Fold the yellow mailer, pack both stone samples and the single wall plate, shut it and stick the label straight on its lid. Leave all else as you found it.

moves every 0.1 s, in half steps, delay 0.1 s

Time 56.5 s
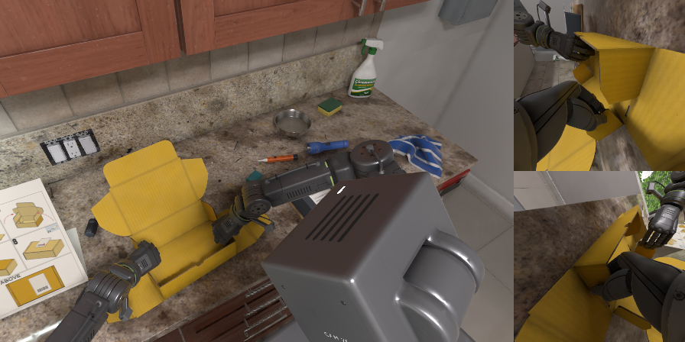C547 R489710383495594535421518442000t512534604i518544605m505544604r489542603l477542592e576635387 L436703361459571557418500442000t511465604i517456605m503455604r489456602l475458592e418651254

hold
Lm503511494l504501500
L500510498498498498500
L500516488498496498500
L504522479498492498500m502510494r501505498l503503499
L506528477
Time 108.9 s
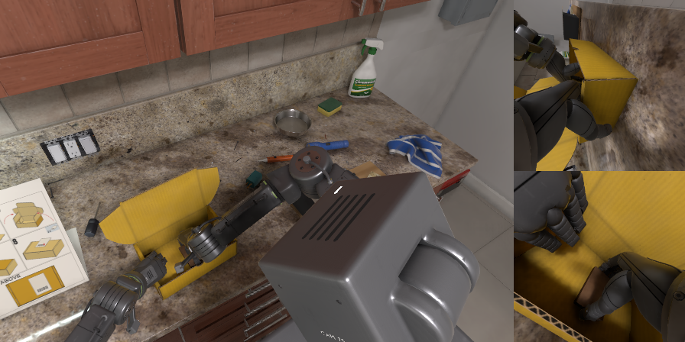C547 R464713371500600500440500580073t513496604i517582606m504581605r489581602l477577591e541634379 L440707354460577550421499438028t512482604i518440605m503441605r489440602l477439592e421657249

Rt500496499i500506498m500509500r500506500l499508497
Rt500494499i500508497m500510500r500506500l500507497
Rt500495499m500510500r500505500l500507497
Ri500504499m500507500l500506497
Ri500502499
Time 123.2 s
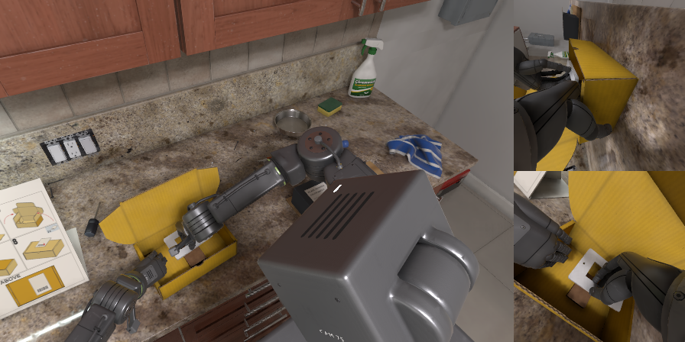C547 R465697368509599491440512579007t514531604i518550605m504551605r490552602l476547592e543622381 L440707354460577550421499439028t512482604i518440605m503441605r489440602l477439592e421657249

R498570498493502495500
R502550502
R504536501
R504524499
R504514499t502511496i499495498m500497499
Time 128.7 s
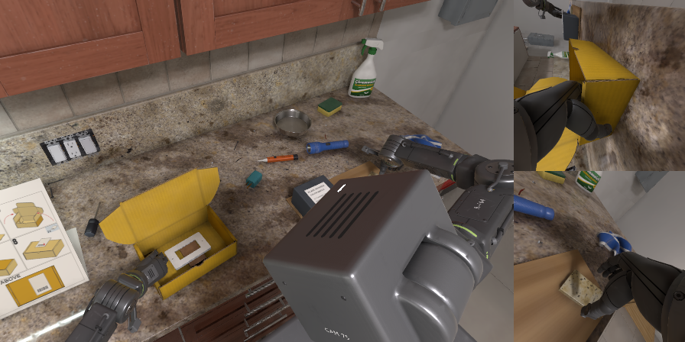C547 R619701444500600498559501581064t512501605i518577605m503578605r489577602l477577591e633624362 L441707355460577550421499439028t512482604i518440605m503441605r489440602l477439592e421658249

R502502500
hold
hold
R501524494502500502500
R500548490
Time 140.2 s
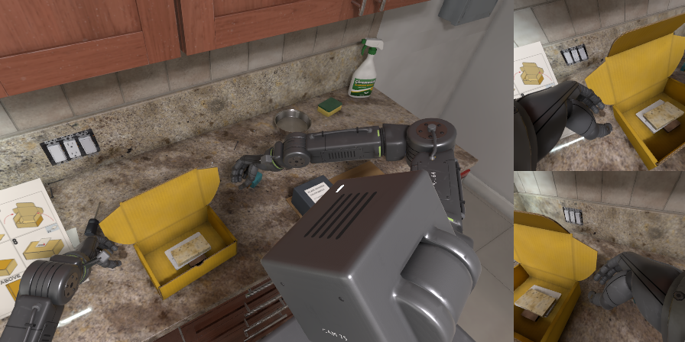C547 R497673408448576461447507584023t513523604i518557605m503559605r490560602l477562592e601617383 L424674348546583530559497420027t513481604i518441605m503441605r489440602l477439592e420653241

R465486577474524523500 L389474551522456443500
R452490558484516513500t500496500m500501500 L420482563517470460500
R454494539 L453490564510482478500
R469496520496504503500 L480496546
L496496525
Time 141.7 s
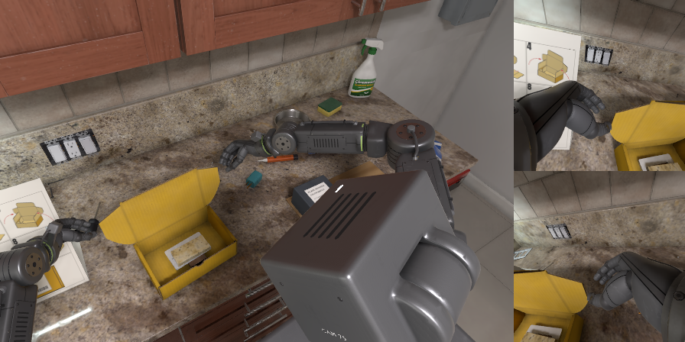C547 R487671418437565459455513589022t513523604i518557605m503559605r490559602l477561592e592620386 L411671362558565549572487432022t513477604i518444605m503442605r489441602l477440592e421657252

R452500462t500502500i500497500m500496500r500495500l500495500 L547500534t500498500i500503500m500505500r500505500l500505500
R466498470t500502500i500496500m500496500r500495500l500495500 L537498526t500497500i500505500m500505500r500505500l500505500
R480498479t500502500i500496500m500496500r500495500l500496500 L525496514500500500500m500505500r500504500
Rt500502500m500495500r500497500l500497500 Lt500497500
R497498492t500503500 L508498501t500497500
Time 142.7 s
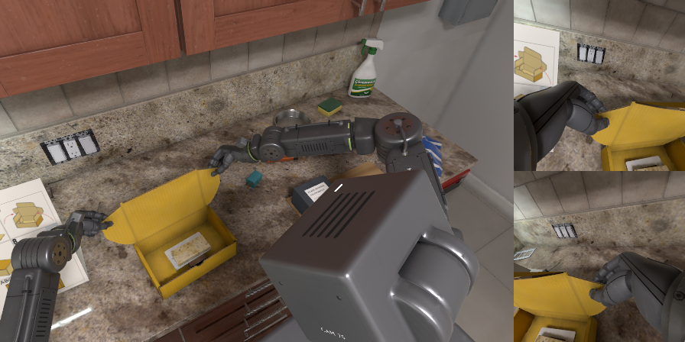C547 R478671412437565459455513589008t513529604i518549605m503550605r489548602l476549592e585616387 L418671368558565549572486432004t513470604i518453605m503454605r489453602l477450592e422659258

Rt500504500i500495500m500495500 Lt500501500i500503500m501500500r500506500l500506500
Rt500505500i500495500m500494500r500500499l501497500 Lt501494498i499503499m500501499r500502499l500505500
Rt500505499i500497499m500499499r500498499l501497500 Lt501487495i499505497m500503498r501503499
Rt501511496i499495497m500499498r501497499 Lt502482493i499506496m500504498r501504498
Rt502517493i499492496m500497497r501497499 Lt502484494r501504498
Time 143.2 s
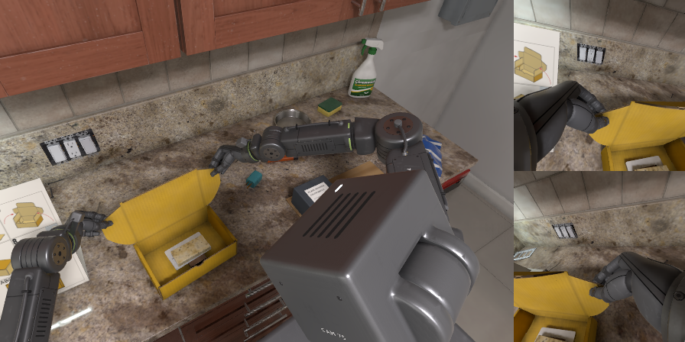C547 R478670412437565458455513589000t513532605i518544605m503545605r489545603l477542592e585616387 L418671368558565549572486432000t513468604i517457604m503456605r489456603l477457592e422659258

Ri499491496r501496498 L502498498i500507497m501504498l500502500
R505498493500504500500t501516493i499490496m501495498l500499500 L505498493500496502500
R511498484502512502500e514496497 L512496486503490504500l500501500
R517498472505520505500e530520497 L520496476507480505500t501485494r500503499e500506467
R521498462508528509500m500496498 L529494468511472504500
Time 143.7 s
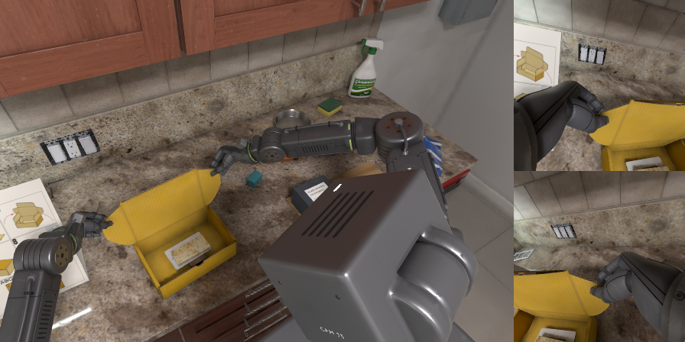C547 R479671412436566461458512590000t513533604i517543605m504544605r490544602l477541592e585616387 L419671367556566550574487434000t513468604i518457604m504456604r490456602l477459592e422659257

R525498457509534515500 L534496465517466503500
R523498457509538519500 L537498467521464502500
R519500458508540523500 L537500471522462500500
R515502459506540523500 L540502474522462500500
R512502457506540523500 L540502476522462498500
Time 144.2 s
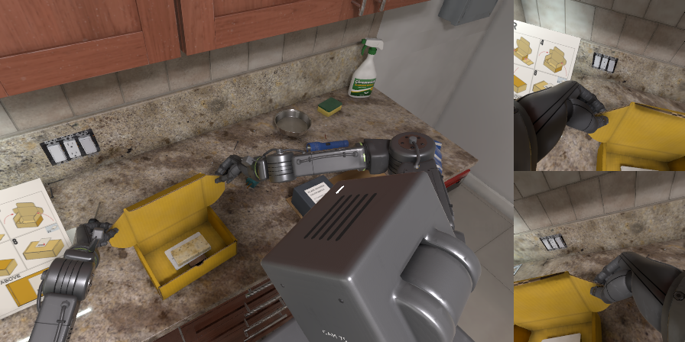C547 R483670404422560482480504598000t513533604i517543605m504544604r490544602l477541592e596630385 L425670361539560570589496454000t512468604i518457604m504456604r489455603l477459592e426666247

R510504455506540523500 L543504478522462500500
R508504456506540521500 L543504480522460498500
R504506457504540522500 L542506484520460498500
R502506457502540520500m500497499r500499500 L540506487518458497500
R500508455501540518500e457572488 L539508489516458497500e576564525
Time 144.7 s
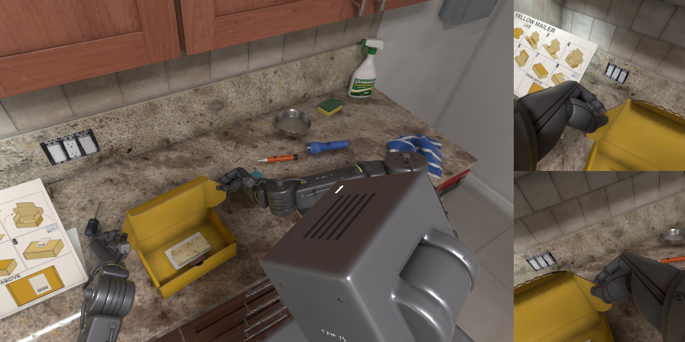C547 R484671398413549506507499600000t513533604i517544605m504544604r490543602l477541592e594641383 L431671358519549585597501478000t513467604i518456605m504457604r489458602l477459592e438679246

R499508460501538516500e454574484 L537508489514460497500
R497506464502534512500e456576480 L533506492512466498500
R482500457502522512500e456620449 L528506495512472498500t502486494i499510496
R485500464502522510500e464684393 L526506497510474500500
R490506469502528510500e453724332 L528508497510472500500e575542531
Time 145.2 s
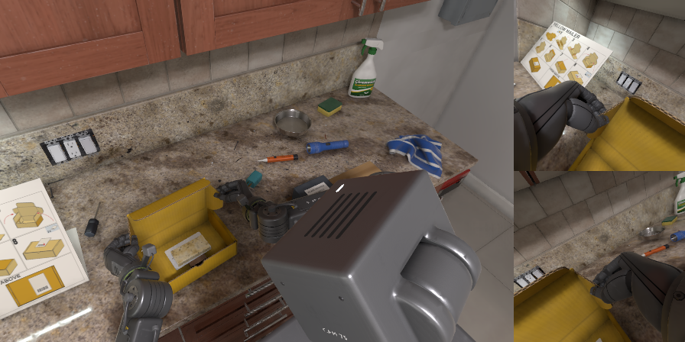C547 R483671391412541524526499597000t514533604i517546606m503545605r490542602l477541592e587660377 L436672357499542591600500500000t514468604i518455605m504456604r489459601l477459592e449687250

R502516475501538508500e436716296 L535510500510468500500t500486494i499509496e601548539
R509526474501540506500e431668299 L540514497508466501500e619548539
R513532469501538504500t500515494r500498499e435618321 L543520492506468499500e623542530
R516534465500526502500e459576355 L542528484502478500500t499487495i499512495m500506498e601530508
R517536462500516500500e483550383 L538534477e570518485
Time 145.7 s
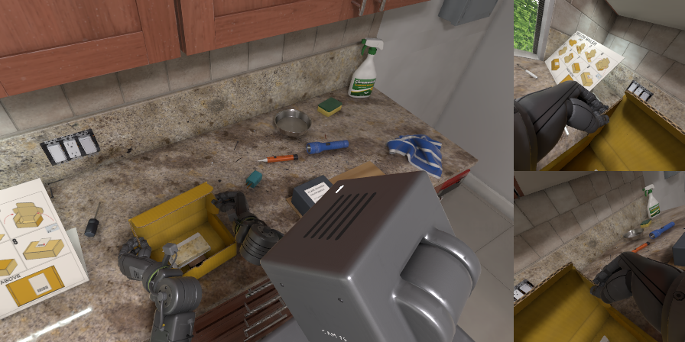C547 R483673388417536543546499589000t513533604i517546606m503545605r490542602l477541592e578689348 L440674356481537591598500520000t514467604i517454605m504455605r489459601l477459592e465694254

R519540462498506498500e507534405 L532538474i500510496e541510466
R520544466498498498500e519526417 L529544472500504498500
R519548470498492498500e531520425 L524546473500508498500e523504447
R520550474500488498500e540514430 L522550476498514498500e528502442
R518552478500482498500e546508441 L518552478498518500500e519498440
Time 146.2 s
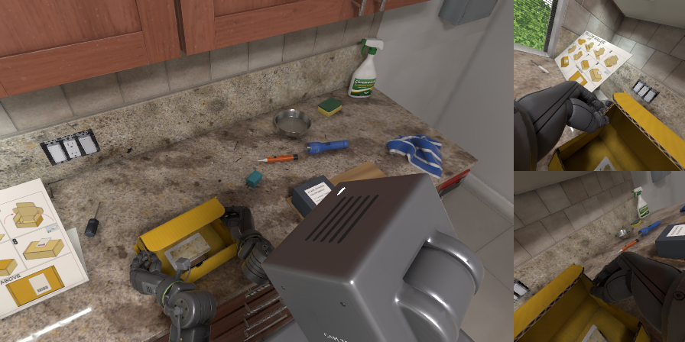C547 R488680381419536545549500587000t513533604i517545606m503545605r489541601l477541592e578696329 L445680350479536591598500522000t513468604i518455605m504456605r489459601l477459592e474697249

R519554482500480498500e556502459 L515552481498522500500
R516548487498480498500 L509546484498522500500
R510540490498482498500 L506538489498518498500
R507526495t500516494i500487495m500497499 L505526495
L506516499498508498500t502485494i498511495
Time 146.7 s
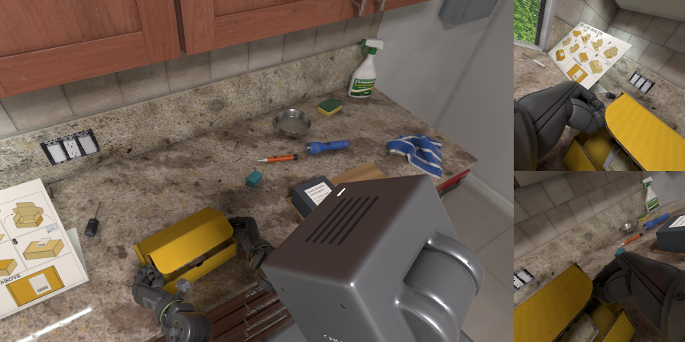C547 R491688379414536537539499592001t512532604i517545606m503545605r490541601l477541592e587697322 L447688346489537592599501511001t512469604i519454605m504455605r489459601l477459592e475696237

Ri499488496
R500506498498496500500
hold
hold
hold
R502500500500500500500
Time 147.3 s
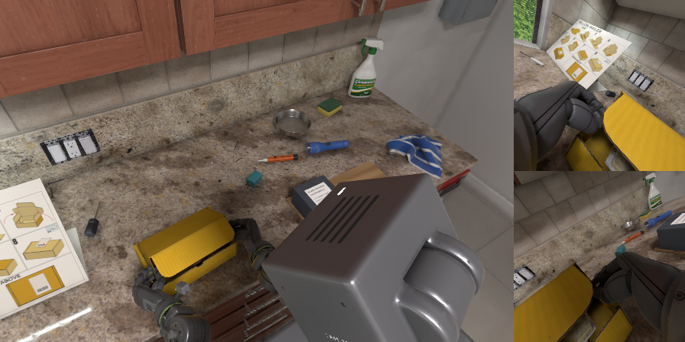C547 R491689378414536535537500593001t513531605i519545606m503544605r490540601l477541592e589696322 L447689346491537592600501510001t513469604i517455605m504455605r489459601l477459592e475695236

hold
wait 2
R502500500500500500500
Li500510496m500507496
hold
Rt501518493i498488494m500499499
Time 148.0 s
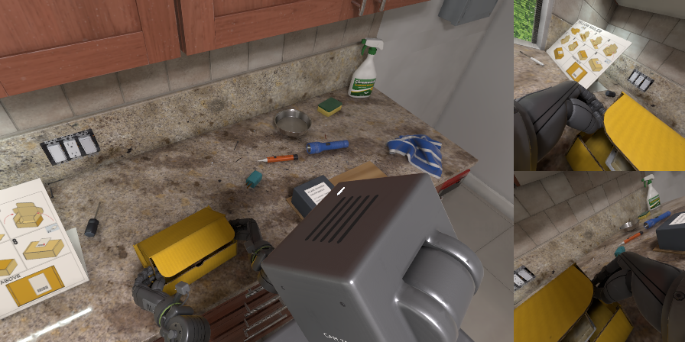C547 R491689378414536536539499592001t513531605i518545606m503544605r490540601l477541592e589696321 L447689346491537592600501509001t513469604i517455605m504456605r489459601l477459592e475695236

hold
Rt501509497i499494498m500499500
Rt501500500i501500500m500500501
Rt500499500i501501500m500501500r500501500l500501500
Rt500498500i501501500m500502500r500502500l500502500
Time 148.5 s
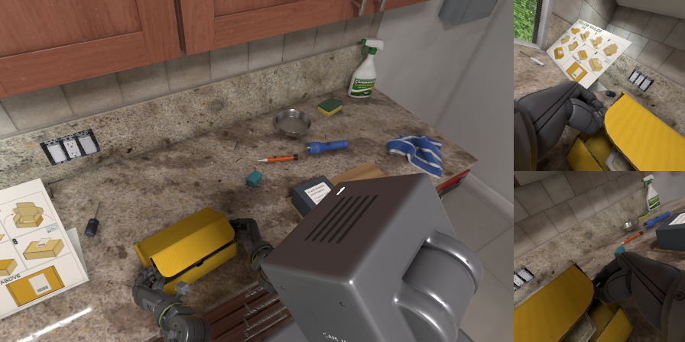C547 R491689378414536536539499592003t513530605i518546606m503544606r490540601l477541592e589696321 L447690346491537592600500509001t513469604i518455605m503456605r489459601l477459592e475695236

Rt500498500i500502500m500503500r500503500l500503500
Rt500498500i500502500m500503500r500504500l500504500
Rt500493500i500510500m500508500r500508500l500512500
Rt500495500i500510499r500509501l500512500
R502498500t500498500i499506499r500509501l500508500
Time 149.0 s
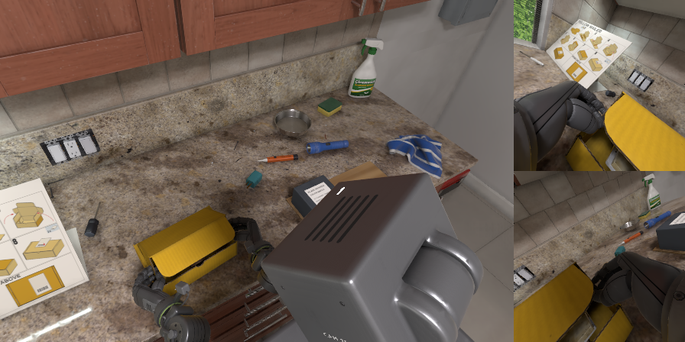C547 R491690378414536536538499592017t513524605i519555606m503552605r490549601l477552592e589696322 L447690346491537592600500509001t513469604i518455605m503456605r489459601l477459592e475695236

Ri499500500l500504500
Rl500502500
Ri500498500
R513498492500498500500t500499500i500500499m500501500r500502500l500502500
R531500478500496498500l500501500
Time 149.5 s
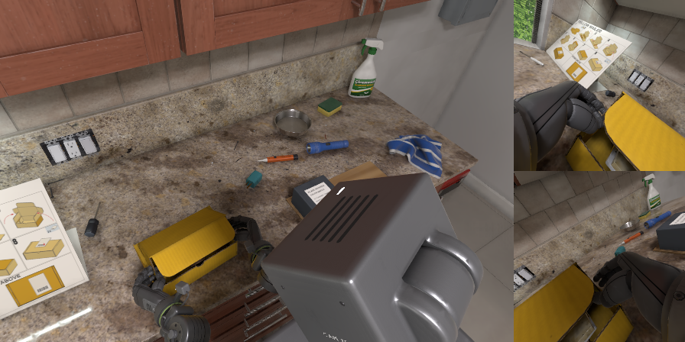C547 R491689378414536536538499593018t513524605i518555605m503554605r490555602l477557592e589696322 L447690346491537592600500509001t513469604i518455605m503456605r489459601l477459592e475695236

R559494479499494496500t500497500i500503500m500504500r500503500l500503500
R589484496501492494500e600468512
R589468518508480486500t500496500i500504501m500505500r500504500l500505500e614450556
R565454535515462473500t500496500i500504500r500504500e612426612
R532446541523444459500t500496500i500504500m500503500r500504500l500504500e593406652
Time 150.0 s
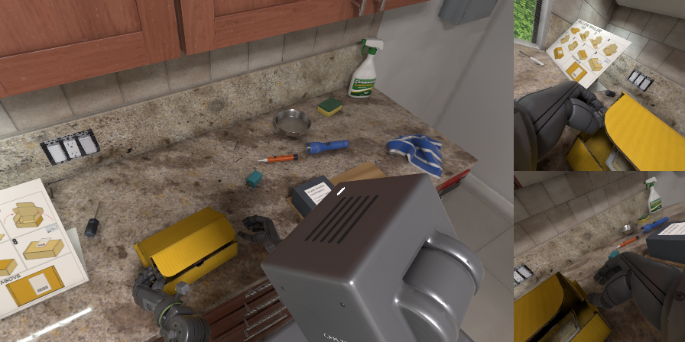C547 R503687377413540530532496595026t513520605i518559606m503559605r490559602l477561592e602693323 L447690346491537593600500509001t513469604i518455605m503456605r489459601l477459592e475695236

R506442542528434450500t500495500i500504500m500504500r500504500l500504500e568386673
R489442539531430446500t500497500i500503500e547374670
R482442534531430446500t500495500i500505500m500505500r500505500l500505500e526366656
R478444522533430445500t500497500i500503500m500503500r500503500l500503500
R474448511531428446500t500494500i500506500m500506500r500506500l500505500
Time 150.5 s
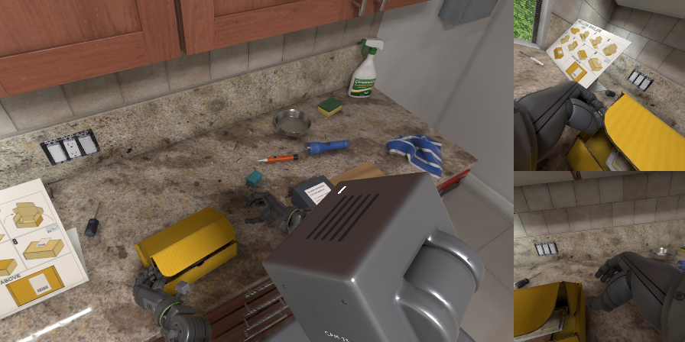C547 R503677384423564504485476596038t513514605i518565605m503565605r490565602l477568592e615673353 L448690346491537592600501509001t513469604i518455605m503456605r489459601l477459592e475695236

R468452494531428446500t500497500i500503500m500503500r500503500l500503500
R461456477531428446500t500493500i500507500m500506500r500506500l500506500
R452462460531428446500t500497500i500503500m500503500r500503500l500503500
R446466447531426446500t500493500i500507500m500507500r500507500l500505499
R433472433528434452500t500496500i500503500m501504500r500504500
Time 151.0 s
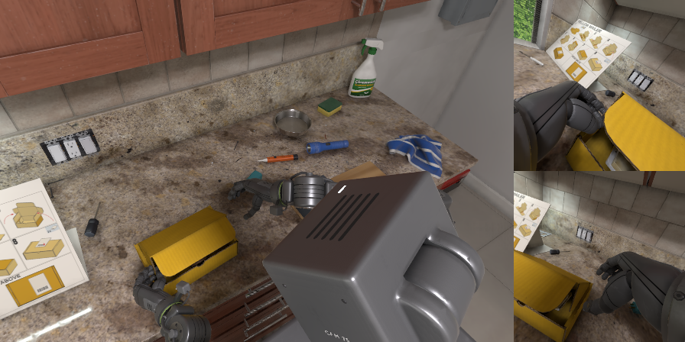C547 R497670381453588490436473572052t512507605i518572606m503572605r490572602l476574592e609655371 L448690346491537592600501509001t513469604i518455605m503456605r489459601l477459592e475695236

R418484419521448462500t500494500i500505500m501505500r500505500l500504498
R406496409514464475500m500503500
R399508405508480486500e357512520
R407514415e376504510
R425518432e406496507
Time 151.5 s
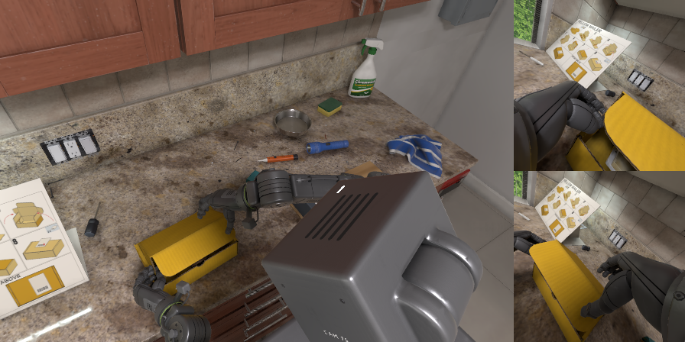C547 R482669366475596490413482547064t512501605i518577606m503578605r489578602l477576591e585654380 L448690346491537592600500509001t513469604i518455605m503456605r489459601l477459592e475695236

R449516454l500503499e438494503
Re466494502
R490506488
hold
hold
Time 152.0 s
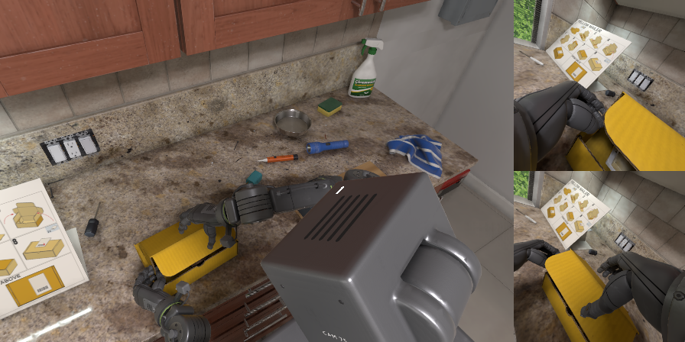C547 R473672359476597491413482546065t512500605i518578606m503578605r489578602l477579590e572653381 L448690346491537592600500509001t513469604i518455605m503456605r489459601l477459592e475696236

hold
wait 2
R498506502486500488500e492476510
R497514507472502479500e486466513
R499522504472502479500e488472510
R502524502 Lt501489496i499508497m501505497
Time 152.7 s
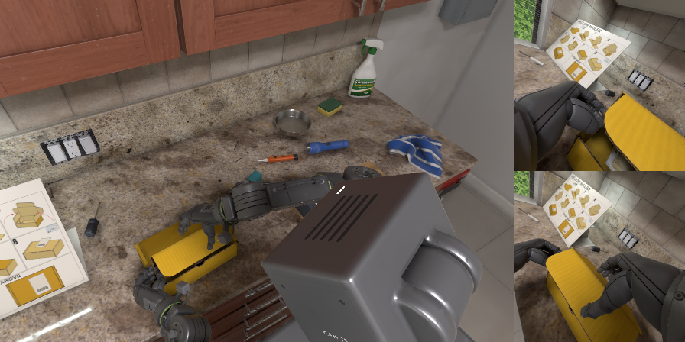C547 R473674359483597481412494548065t512500605i518578606m503578605r489578602l477579590e571650382 L447690346491537592600500509001t513469604i518455605m503456605r489459601l477459592e475696236

R504518497 Lt500496499i500503499m500502499
Lt500501500i500499500m500499500r500499500
R504506497 Lt500501500i500498500m500498500r500498500l500498500
Lt500501500i500498500m500497500r500497500l500497500
Lt500502500i500498500m500497500r500497500l500497500
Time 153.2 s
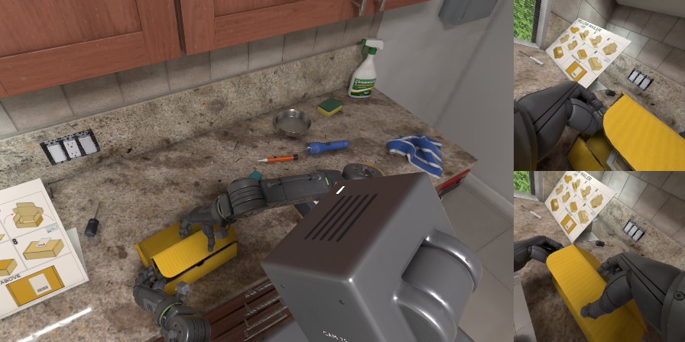C547 R473676359485596478412497548065t512500605i518578606m503578605r489578602l477579590e571649382 L448690346492537592600500509005t513471604i518453605m503455604r489458601l477458592e475695236

Rm500499500 Lt500505500i500494500m500493500r500493500l500493500
Ri499499500 Lt500505500i500492500m500492501r500492500l499489500
Lt500503500r500491501l500490500
Ri499498500 Li500497500r500494501l500493500
L503498493t500501500m500498500r500496501l500495500
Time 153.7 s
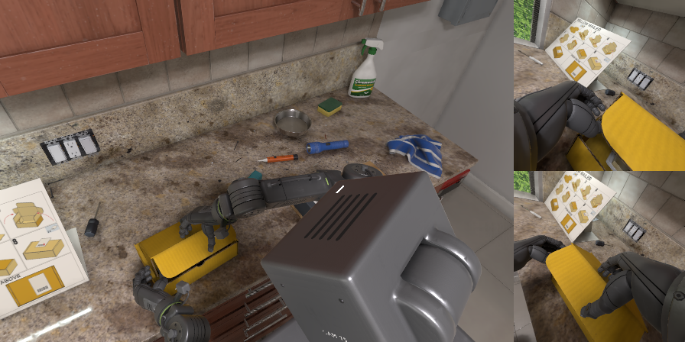C547 R473676359485596478412497548065t512500605i517578605m503578605r489578602l477579590e571650382 L448690346492538592600500508018t513476604i518445605m503446605r489447602l477446592e474695236

L507496472
Rm500498500 L508494446t500502500i500498501m500497500r500497500l500496500
Ri500498500 L483488420498508502500t500504500i500495500m500496500r500495500l500496500e465464411
L453482409497518505500t500503500i500497500m500497500r500497500l500498500e417436389
L427482432491542508500t500507500i500493500m500493500r500493500l500493500e350398391
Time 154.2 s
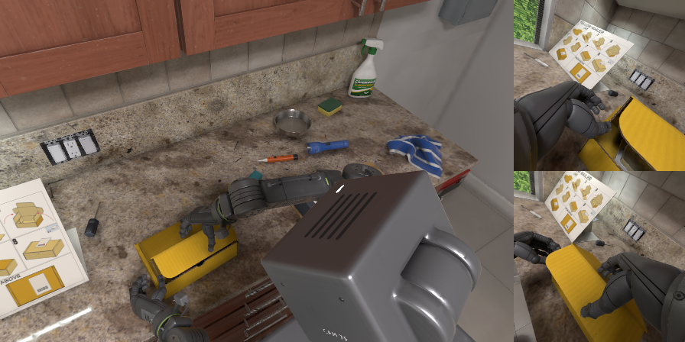C547 R474676359485596478412497548065t512500605i517578605m503578605r489578602l477579590e571650382 L447689338493538592600500507024t513479604i518442605m503442605r489442602l477440592e474694229

L416484464486564511500t500502500i500498500m500498500r500498500l500498500e306360416
L416490497480580514500t500507500i500494500m500494500r500493500l500493500e288328451
Rm501498500 L422492516479586516500t500502500i500498500m500498500r500498500l500498500e299312488
L433496522481578516500t500507500i500493500m500493500r500493500l500493500
Ri501499500 L443500525482568513500t500511500i500489500m500489500r500490500l500491499
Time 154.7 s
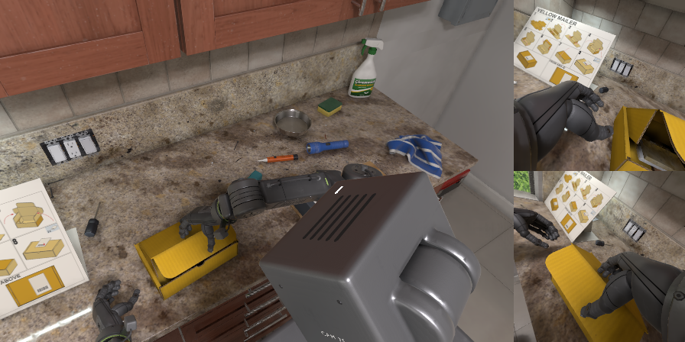C547 R473676359485596478413498548064t512500605i517577605m504577605r489578602l477579590e571650382 L433688335534549580590507458038t512486604i518435605m503435605r489434602l477432592e435663215

L452504525484560511500t500508500i500496500m500493500r500494500
L462508525488550510500t500503500i500498500m500498500l500499500
Rm500499500 L468508524491538508500t500505500i500495500m500496500r500495500l500499500
L480510524493532507500t500510500i500488500m500490500r500489500l500494498
L486510525493526505500t500510500m500490500l500493498
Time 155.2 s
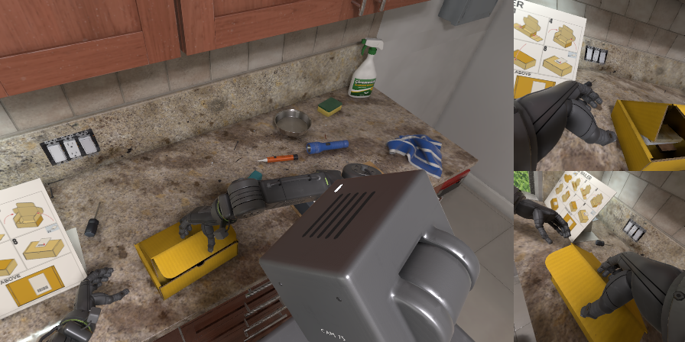C547 R473676359485596478412498548064t512500605i518577605m504577605r489578602l477579590e571649382 L427690339553557562572507431057t512496605i518426605m503426605r489425603l477425591e421646223

L493512526495526505500
Rm500499500 L488512525493522505500l500497499e463416586
L486512523493522507500l500498499e469416595
R504508497514500512500 L482518534492532510500t500502500i500498500m500498500r500498500l500497498e474406627
R505526495545500533500 L476532555486550515500e487414675
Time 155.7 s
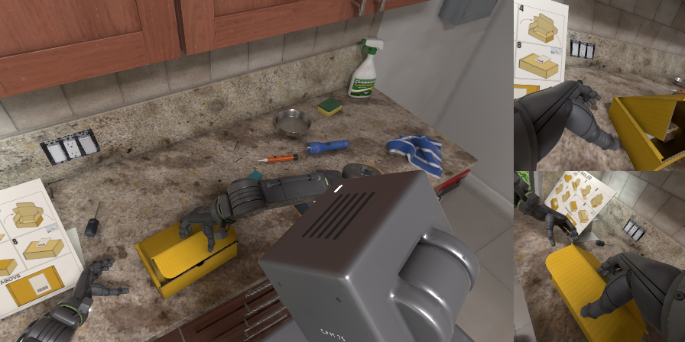C547 R473676359485596478412497548064t512500605i518577605m504577605r489578602l477579590e571650382 L425693344562560551560507420074t512504605i518418605m503417605r489417602l477418589e414632238

R507538495564500547500 L481544577481566518500t500502500i500497500m500497500r500497500l499497499e505444706
R504536497563500545500e536554475 L505552593479570518500e528490706
R499530506547498536500t500502499i499500500m500501500e531550472 L531552590480558514500e537526668
R492526512531498523500 L550544572487538508500e532542610
R489528516514498512500 L549532544e521538557
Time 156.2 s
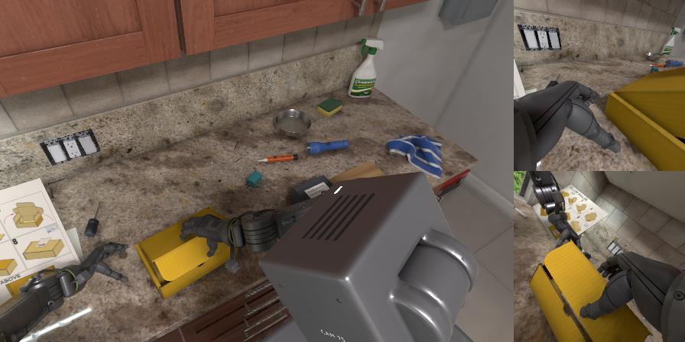C547 R473682360462592510417462541065t513500604i518577605m504577605r489578602l477579590e577658379 L425702358570569519524502403080t512507604i518414605m503414605r489414602l476415587e415624271

R486528521502500502500t499502500i500500501 L539518515e507526517
R484530521495500497500t499502500 L524506498e500512498
R486530521491500494500 L513502494e499504492
R489530516491500494500t498502500 Le499504494
R494528509491500494500
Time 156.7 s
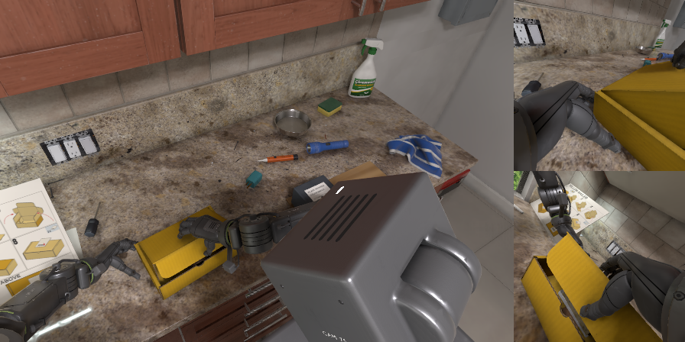C547 R470687364462592510417461541065t514500604i517579606m504577605r489578602l477579590e577660377 L431705361569571514519500402080t512507604i518414605m503414605r489414602l476415587e417628277

R499524504488500492500t498503501 Li500501500
R502520500486500490500t497503501i500497500
R504518497483500487500t497505501i500496500
R505516495481500485500t499508500i500499500r500496500l500497501
R509512494479500484500t500512501i500498501m500497501
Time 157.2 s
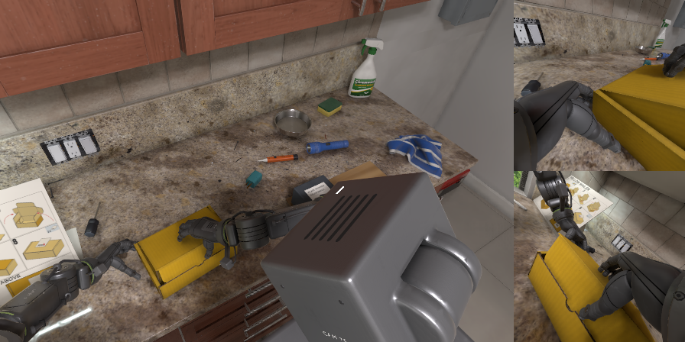C547 R470691364467595501415470544067t513499604i518579605m504579605r489577602l477578590e576660378 L431705361569571514519500402080t512507604i518415605m503414605r489414602l476415587e417628277

R516508489479500484500l500497501
R526502485479500484500t500507500i500497500m500496500
R531500480481500483500t499506500
R535500477481500483500t499505500i500496500m500494500r500503500l500503499
R529506479479500484500t499493500i500501500m500497501
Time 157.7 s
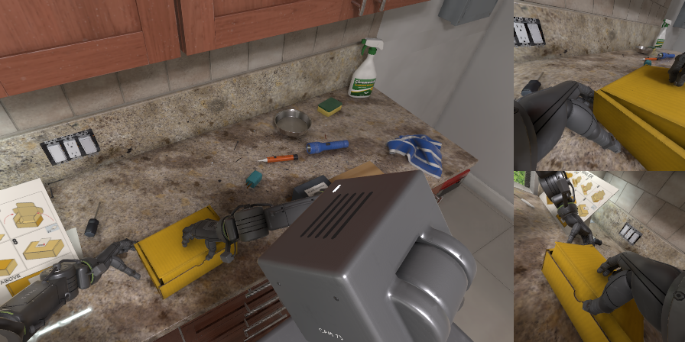C547 R474692361477597489413485547056t513510605i518576606m504580605r489575602l477576591e577657379 L431705361570571514519500402079t512507604i518415605m503414605r489414602l476415587e417628276

R523514480479500484500r500503500l500503499
R517526483481500485500m500496500
R512528488484500489500
R508522490m500495500
R505512495
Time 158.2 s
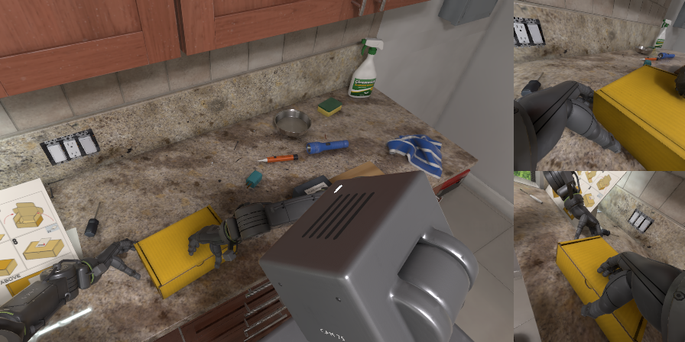C547 R477695358485596478412497548063t512502605i518577606m504577605r489580602l477579590e577657379 L431705361569571514519500402079t512507604i518415605m503414605r489414602l476415587e417628276

R503508495497500496500r500498501
Rr500497501
R502508498r500496501
Rr500495501
Rm499498501
Rr500494501
L502498500
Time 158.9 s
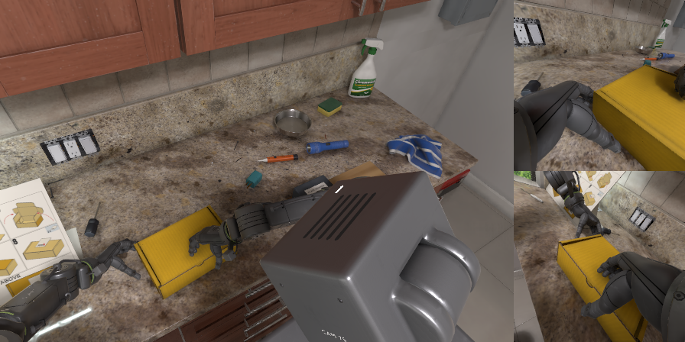C547 R477695358485596478412498548063t512502605i518577606m503577605r489580602l477579590e577657379 L431705361569571514519500402079t512507604i518415605m503414605r489414602l476415587e417628276

Rr500494501
Rm499498500r500493501
hold
Rm499499500
Rr500493502
Rr500492502
L498498498
R503498495r500491501e497490505 L480490491e497500492
R505486495m500501500 L458478481500500502500t500502500i500498500m500499500r500498500l500499499e492500479
R510470498 L448450461499510514500e484478456
R517454503m501501500 L451424444499524531500m500498500l500498499e479448443
R526446511r500503499 L472404438499540549500t501502500i500498500m500497500r500498500l500498499e483424440
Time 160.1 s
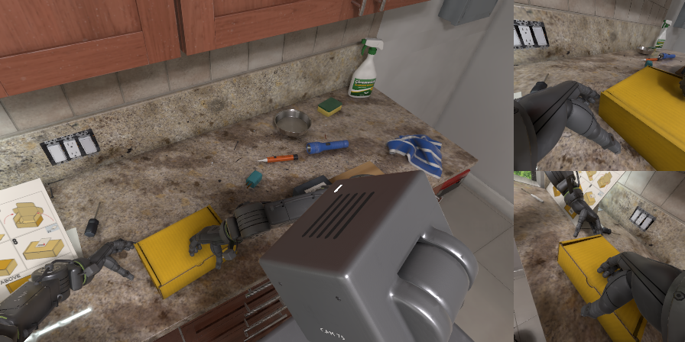C547 R478694358486596477412499548063t512502605i518577606m503577605r490572603l477579590e577656380 L426703359569572513519501402080t512508604i518413605m503414606r489412602l476415587e415628273

R535448516r500506499 L497400442499552561500i500499500m500498500r500499500e490414445
R541450523r500506499 L535418445498558569500t500502500i500499500m500498500r500498500e496416456
R543456527 L566446449499560571500l500499500e503418473
R537464524 L577474455499552563500e508430486
R530472519 L573490464499542549500e511442502
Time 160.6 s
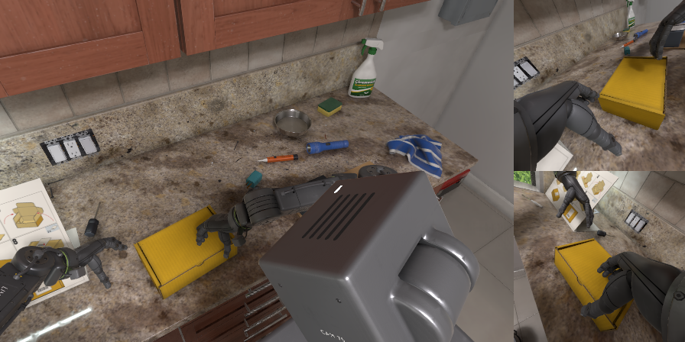C547 R483684361486596476412499548063t512502605i518578606m504577605r490577602l477579590e583649382 L426688348539592496487501401080t513510603i518412605m503411606r489410602l476412586e413612262

R520482509 L553496476499528531500
R511490504
hold
hold
L504500497
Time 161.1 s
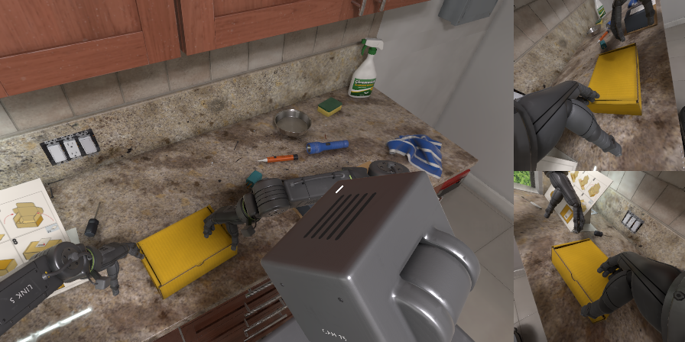C547 R487681363486596476412499548063t512502605i518578606m504577605r490578602l477579590e587647383 L434687343516598491469496405080t512511603i518412605m503410606r489409602l476413586e415604262

L504500497500500502500
hold
hold
hold
hold
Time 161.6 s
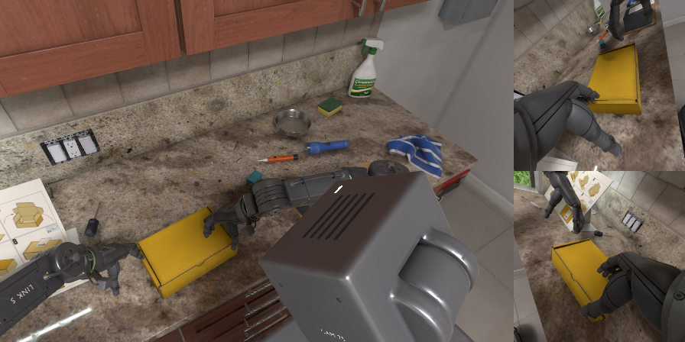C547 R487681363486596476412499548063t512502605i518578606m504577605r490578602l477579590e587647383 L434687343515598491469496405080t512511603i518412605m503410606r489409602l476413586e415604263

Lt512494502i500495498m500498499
Lt538470498i502483492m500490498r500495498l499498499
Lt550444484i503475485m500474491r499485493l497494496
Lt534427467i504472478m501471487r498481490l493488490
Lt500430462i503483485m501474484r497479487l492487488
Lt485455472m500487490r497483487l493488487
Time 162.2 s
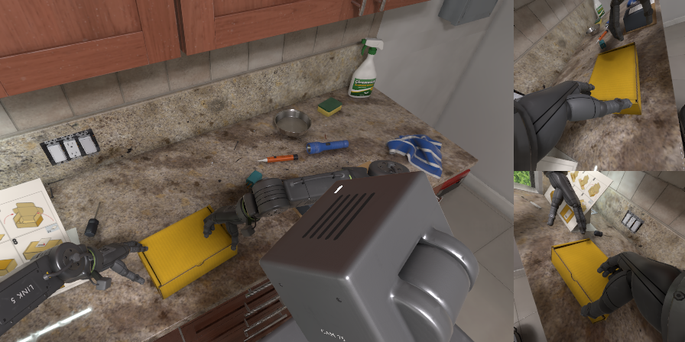C547 R487681363486596476412499548063t512502605i518578606m504577605r490578602l477579590e587647383 L434687343515598491469496405059t565460590i521389591m503386598r488396596l474408583e415604263

Lt484479487m500493493r498490490l496494493
Lt491493497i500497496l498497496
Lt494497499r500500499l499498497
Rt500498500i499502500m500497499 Lr500501500
Rt500495500i498505500m500482494r500487498l500496502 Lr500497496
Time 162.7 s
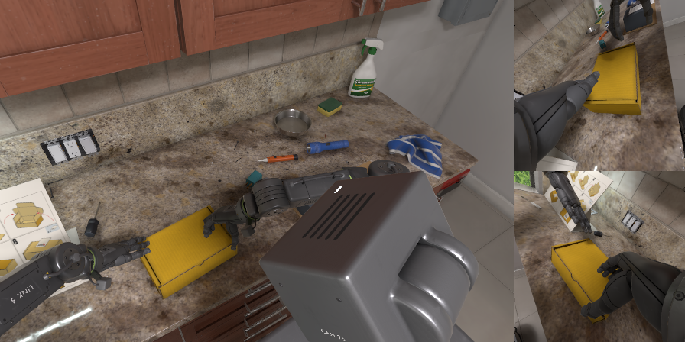C547 R487681363486596476412499548063t512501605i518578606m504577605r490578602l477579590e587647383 L434687343515598491469496405024t549413562i522383585m504371586r486382586l467399575e415604263

Rt500491499i496507499m500467480r501466486l503473501 Lt495498500
Rt500491499i496507499m501467466r502458465l506455485
Rt500493498i497506498m502479469r502472460l505461464 Lt498499500
Rr501490473l502482461 Lt501500500
Lt503501500
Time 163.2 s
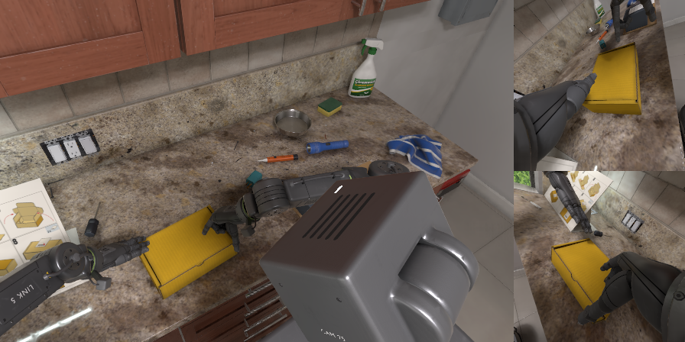C547 R487681363486596476412499548059t512491604i513588604m505539573r491534570l482534575e587647383 L434687343515598491469496405022t544412562i522383585m504371586r486381585l467399574e415604263

Rt500499500m500499495l500501494
Rm500500495r500500498l501500498
hold
Rr500500498 Li501497497
Rr500500498l500500499
